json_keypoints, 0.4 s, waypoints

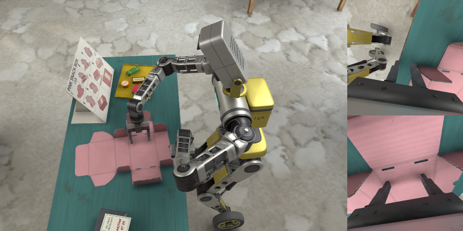R 479 -34 17, -2 31 -95, -100 -7 0, 80. L 283 123 33, 6 0 -100, 100 6 6, 30. Base. Camera 386 942 1422, -5 -62 -78, -100 10 -1
{"right": {"points": [481.3, -71.5, 131.1, 528.4, -30.5, 17.2, 428.9, -37.9, 17.0]}, "left": {"points": [275.9, 122.8, 152.9, 307.8, 124.6, 34.5, 258.0, 121.8, 31.6]}, "base": [0.0, 0.0, 0.000]}

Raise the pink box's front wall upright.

{"right": {"points": [479.2, -70.1, 117.2, 526.4, -28.4, 3.5, 426.9, -35.9, 3.2]}, "left": {"points": [294.8, 121.2, 156.9, 325.9, 123.5, 38.4, 276.1, 120.7, 35.8]}, "base": [0.0, -0.2, -0.001]}
